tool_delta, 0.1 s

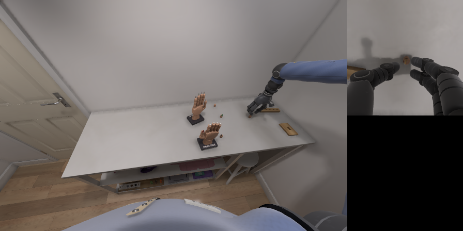R 650 688 649, 0 100 0, -99 0 -13, 22, tips 0 -23 177, 15 21 178, -15 22 178. Base. Camera 1608, 0 75 67, 100 1 0

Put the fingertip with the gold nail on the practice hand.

R500501502500500500499t500500499i500499500m500500500 B500500500
